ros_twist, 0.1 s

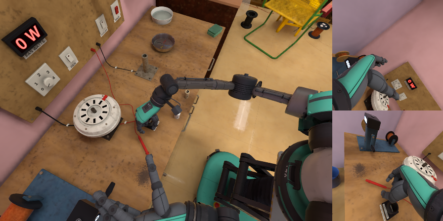R 624 23 920, -14 22 -97, 67 74 7, 18, tips 15 23 124, 15 70 125, 6 44 74, -10 40 66, -22 39 60. L 551 217 1209, 87 -49 6, -49 -87 1, 96, tips 15 12 123, 21 -106 124, 4 -106 125, -13 -107 122, -28 -104 102. Camera 476 207 1558, 16 -42 -89, -91 -41 2

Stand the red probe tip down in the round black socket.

right_twist: {linear: {x: 0.011, y: 0.029, z: -0.039}, angular: {x: -0.18, y: 0.03, z: 0.09}}
right_gripper: {position: 0.018}
right_thumb: {thumb_x: 0.000, thumb_y: 0.000, thumb_z: 0.000}
right_index: {index_x: 0.000, index_y: 0.000, index_z: 0.000}
right_middle: {middle_x: 0.000, middle_y: 0.000, middle_z: 0.000}
right_ring: {ring_x: 0.000, ring_y: 0.000, ring_z: 0.000}
right_little: {little_x: 0.000, little_y: 0.000, little_z: 0.000}
left_twist: {linear: {x: 0.000, y: 0.000, z: 0.000}, angular: {x: 0.00, y: 0.00, z: 0.00}}
left_gripper: {position: 0.096}
left_thumb: {thumb_x: 0.000, thumb_y: 0.000, thumb_z: 0.000}
left_index: {index_x: 0.000, index_y: 0.000, index_z: 0.000}
left_middle: {middle_x: 0.000, middle_y: 0.000, middle_z: 0.000}
left_ring: {ring_x: 0.000, ring_y: 0.000, ring_z: 0.000}
left_little: {little_x: 0.000, little_y: 0.000, little_z: 0.000}
